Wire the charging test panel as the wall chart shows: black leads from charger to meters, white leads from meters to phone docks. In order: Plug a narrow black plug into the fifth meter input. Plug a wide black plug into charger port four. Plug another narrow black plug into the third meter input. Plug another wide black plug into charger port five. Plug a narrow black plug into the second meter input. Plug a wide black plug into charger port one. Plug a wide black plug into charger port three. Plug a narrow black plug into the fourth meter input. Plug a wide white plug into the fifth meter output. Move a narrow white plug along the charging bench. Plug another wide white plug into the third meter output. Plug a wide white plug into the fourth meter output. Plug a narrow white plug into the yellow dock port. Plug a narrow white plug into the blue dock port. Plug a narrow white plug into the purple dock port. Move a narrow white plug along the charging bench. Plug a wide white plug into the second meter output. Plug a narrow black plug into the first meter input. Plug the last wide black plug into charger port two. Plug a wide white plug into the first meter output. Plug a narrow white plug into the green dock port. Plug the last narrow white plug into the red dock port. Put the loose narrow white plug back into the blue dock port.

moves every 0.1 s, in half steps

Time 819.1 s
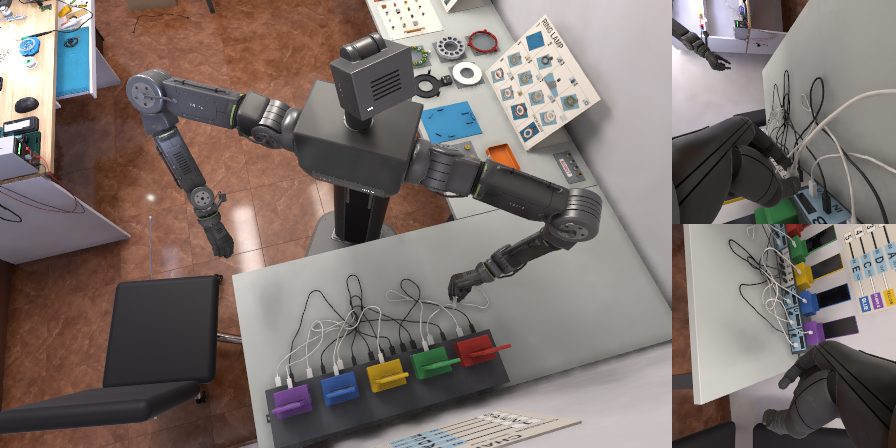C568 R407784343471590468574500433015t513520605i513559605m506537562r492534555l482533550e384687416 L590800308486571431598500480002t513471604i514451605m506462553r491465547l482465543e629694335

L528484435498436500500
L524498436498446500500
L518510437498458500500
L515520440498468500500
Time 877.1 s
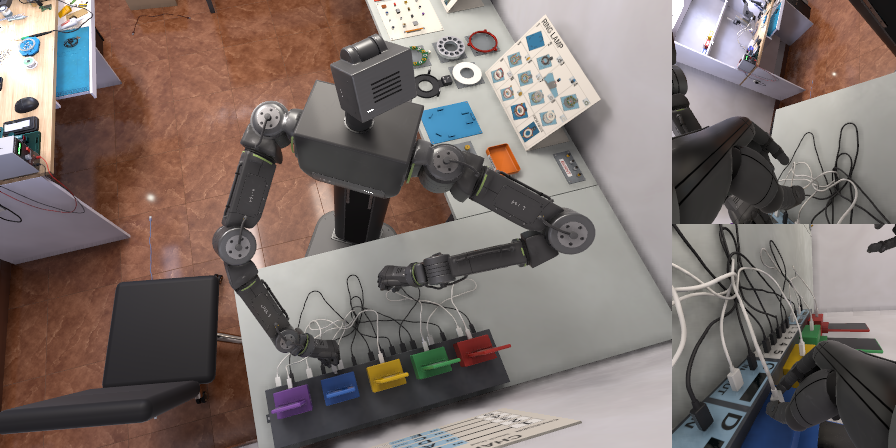C568 R493802262525576440594498535002t514528604i514549606m506538552r491536547l482535543e433722329 L533773313485594469590500457016t512480605i513441605m505463562r492466555l482468550e626702330

R498500502503504493500
R498500502506510487500
R498502502507514484500
R500500502507514484500
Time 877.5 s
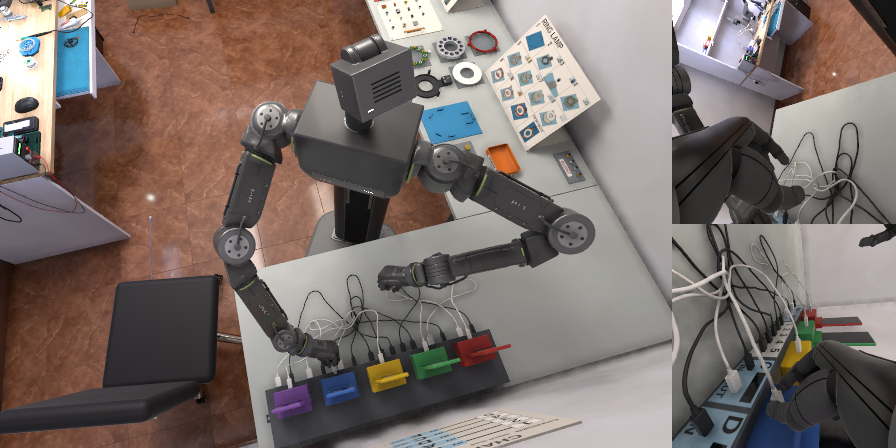C568 R493803262526576441595490530002t513528604i514549606m506538552r491536547l482535543e433724330 L533773313485594469590500457016t512480605i513441605m505463562r492466555l482468550e626702330

R500500502506510489500
hold
R502500498
R503502495
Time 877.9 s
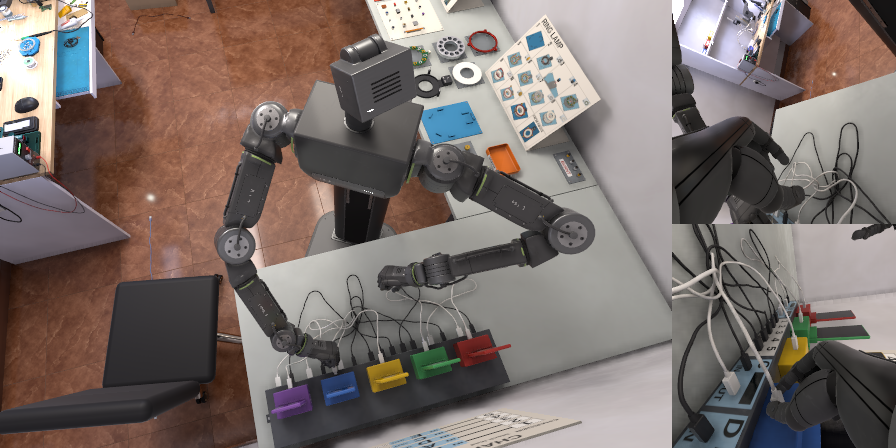C568 R494803262527576441595486526002t513528604i514549606m506538552r491536547l482535543e433725331 L533773313485594469590500457016t512480605i513441605m505463562r492466555l482468550e626702330

R507502493
R507502495
R505500495
R501498496
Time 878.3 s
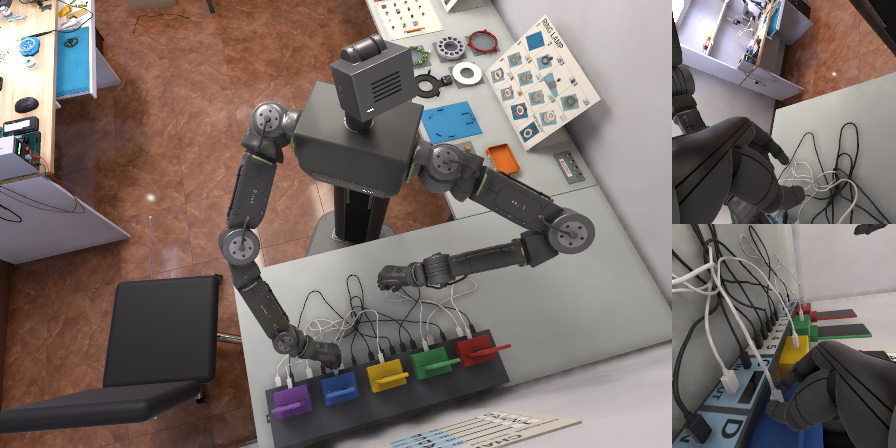C568 R495804260527576441595486527002t514528604i514548606m506538552r491536547l482535543e435726330 L533773313485594469590500457016t512480605i513441605m505463562r492466555l482468550e626702330

hold
hold
hold
Rt501522492i503477489m500500501r500500501l500500501
